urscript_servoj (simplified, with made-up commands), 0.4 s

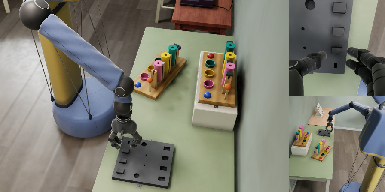R joints 87 71 -122 71 -56 9 -92, 647 -830 83, 0 0 -100, -99 -11 0, 45, tips 0 -35 177, 15 33 178, -15 33 178. Torso joints 880. Base. Camera 999 -1730 1353, -20 68 -70, 96 28 1
servoj([1.5220, 1.2356, -2.1348, 1.2455, -0.9753, 0.1624, -1.6114])
rq_move(180)
set_thumb([0.000, -0.035, 0.177])
set_index([0.015, 0.033, 0.178])
set_middle([-0.015, 0.033, 0.178])
set_torso([0.880])
set_base([0.000, 0.000, 0.0000])

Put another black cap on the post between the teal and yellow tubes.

servoj([1.5083, 1.2297, -2.1341, 1.2400, -0.9619, 0.1629, -1.6069])
rq_move(179)
set_base([0.000, 0.000, 0.0001])
